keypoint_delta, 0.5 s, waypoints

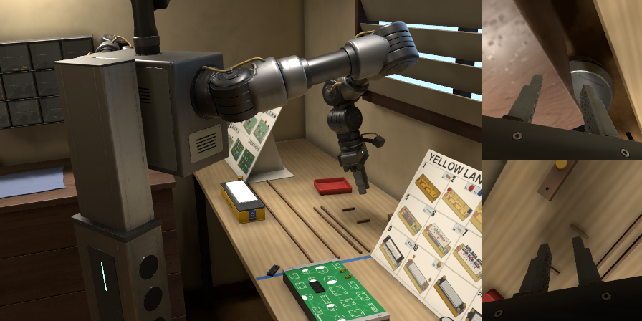R 324 547 1310, 26 96 -9, -43 3 -90, 27. L -282 535 1683, 0 100 0, 90 0 -44, 47. Base. Camera 1415, -2 32 95, 100 6 0

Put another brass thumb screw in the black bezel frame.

R587514438512495495521492491 L500500500 B500500500
